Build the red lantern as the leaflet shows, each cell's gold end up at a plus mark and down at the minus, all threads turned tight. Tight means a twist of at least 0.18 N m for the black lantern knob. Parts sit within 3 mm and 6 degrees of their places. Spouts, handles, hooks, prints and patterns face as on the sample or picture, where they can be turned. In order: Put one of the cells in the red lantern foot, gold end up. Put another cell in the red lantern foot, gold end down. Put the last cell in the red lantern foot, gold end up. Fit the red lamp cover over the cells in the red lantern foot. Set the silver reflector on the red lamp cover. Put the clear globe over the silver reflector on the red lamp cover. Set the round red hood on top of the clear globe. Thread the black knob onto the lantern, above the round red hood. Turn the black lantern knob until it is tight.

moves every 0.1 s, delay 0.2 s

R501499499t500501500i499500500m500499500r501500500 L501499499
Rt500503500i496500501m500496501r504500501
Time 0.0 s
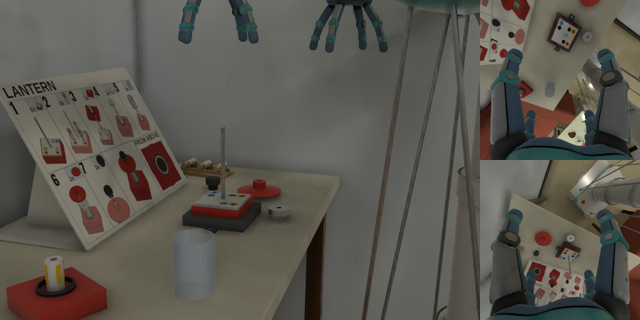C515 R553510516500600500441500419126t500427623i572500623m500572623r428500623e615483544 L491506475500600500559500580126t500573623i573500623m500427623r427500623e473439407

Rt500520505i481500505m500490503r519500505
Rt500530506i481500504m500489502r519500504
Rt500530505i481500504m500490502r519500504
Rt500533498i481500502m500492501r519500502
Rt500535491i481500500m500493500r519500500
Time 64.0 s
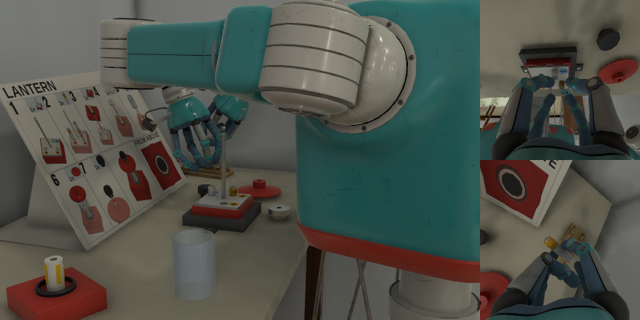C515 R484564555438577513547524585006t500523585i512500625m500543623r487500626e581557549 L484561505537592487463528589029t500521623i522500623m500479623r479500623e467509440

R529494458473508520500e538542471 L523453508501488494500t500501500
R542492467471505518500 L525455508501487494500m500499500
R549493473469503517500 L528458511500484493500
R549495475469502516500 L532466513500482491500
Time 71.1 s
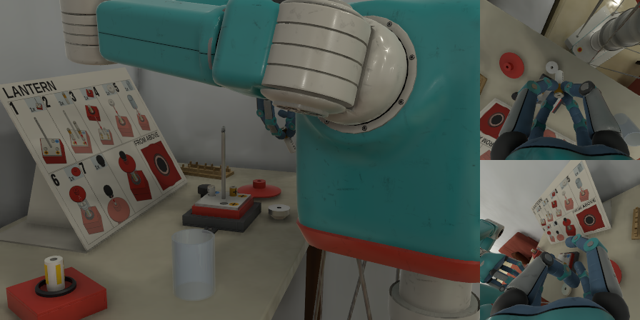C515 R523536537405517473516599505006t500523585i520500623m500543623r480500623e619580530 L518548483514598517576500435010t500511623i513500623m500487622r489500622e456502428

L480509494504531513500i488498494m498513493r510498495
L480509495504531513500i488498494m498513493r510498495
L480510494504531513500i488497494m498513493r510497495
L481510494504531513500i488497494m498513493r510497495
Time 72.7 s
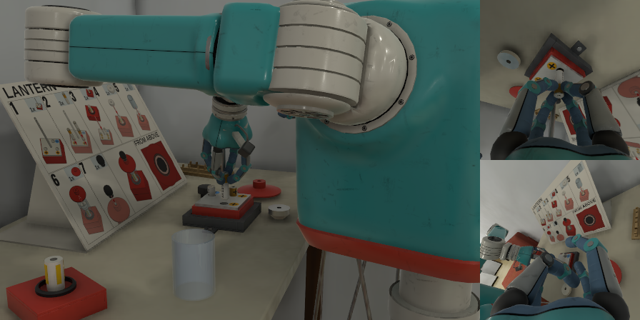C515 R523536537405517473516599505006t500523585i520500623m500543623r480500623e619580530 L494567484492594532458526413010t500511623i513500622m500487622r489500622e449509416

L500500500499500501500i489497494m498513493r510497495
L500502502497500501500i489497494m498513493r510497495
L500504503497500501500t499491495i489497494m498513493r510497495
L500503502t499491495i489497494m498514492r510497495
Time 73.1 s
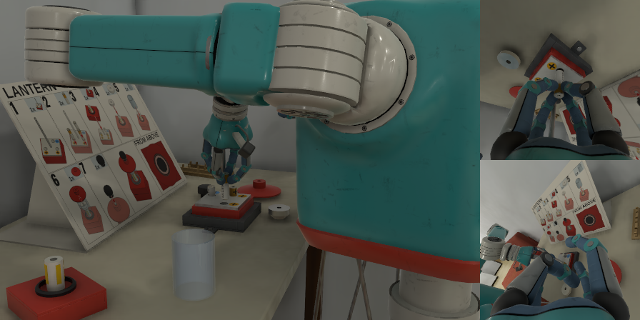C515 R523536537405517473516599505006t500523585i520500623m500543623r480500623e619580530 L494568485491595530458524412010t500511623i513500622m500487623r489500622e449509417

L500502501t499491495i489497494m498514492r510497495
L500502501t499491495i489497494m497513493r510497495
L500503501t499491495i489497494m497513493r510497495
L500503500t499491495i489497494m497513493r510497495
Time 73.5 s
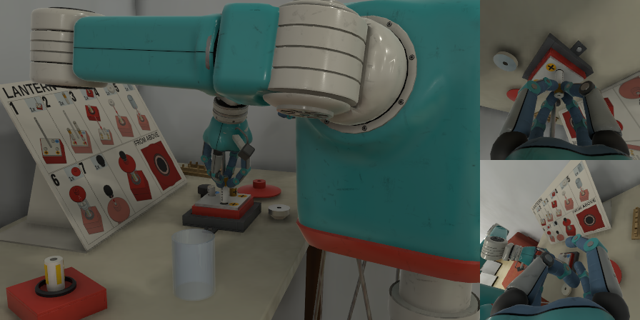C515 R523536537405517473516599505006t500523585i520500623m500543623r480500623e619580530 L494570486490595529458522412010t500511623i513500622m500488622r489500622e450509418

Lt499491495i489497494m497513493r510497495
L501500500t499491495i489497494m497513493r510497495
L501499500t499491495i489497494m497513493r510497495
Lt499491495i489497494m497513493r510497495
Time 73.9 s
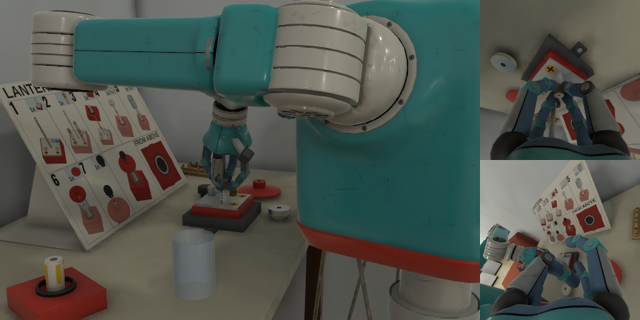C515 R523536537405517473516599505006t500523585i520500623m500543623r480500623e619580530 L494571486490595529458523412010t500511623i513500622m500488622r489500622e450510418

Lt499491495i489497494m497513493r510497495
Lt499491495i489497494m497513493r510497495
Lt499491495i489497494m497513493r510497495
L500503499t499491495i489496494m497513493r510497495
L500507499t499491495i489496494m497513493r510497495
L501510500t499491495i489496494m497512493r510497495
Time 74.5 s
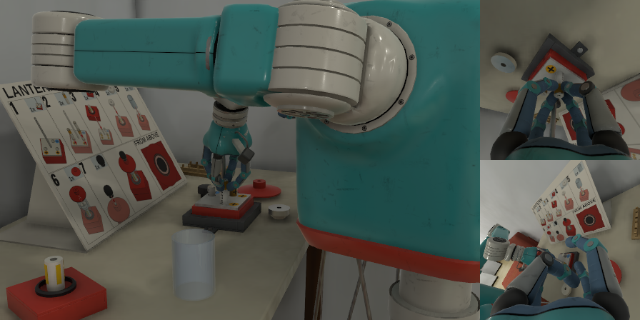C515 R523536537405517473516599505006t500523585i520500623m500543623r480500623e619580530 L494571486490595529458523412010t500511623i513500622m500488622r489500622e450511418

L501510500t499491495i489496494m497512493r510497495
L501508499t499491495i489496494m497513493r510497495
L501506499t499491495i489496494m497513493r510497495
L501503499t499491495i489496494m497513493r510497495
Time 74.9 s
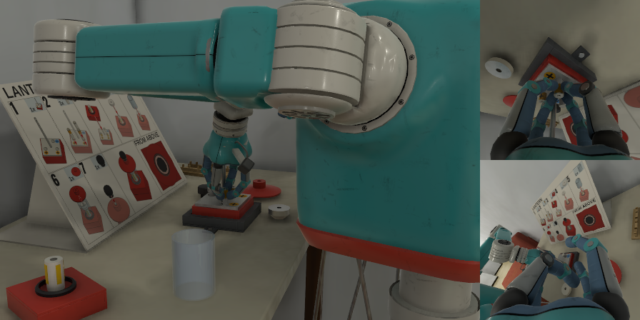C515 R523536537405517473516599505006t500523585i520500623m500543623r480500623e619580530 L494576486490595529458522412010t500511623i513500622m500487622r489500622e450513419

Lt499491495i489496494m497513493r510497495
Lt499491495i489496494m497513493r510497494
Lt499491495i490496494m497513493r510497494
Lt499493496i492497496m498510495r508498496
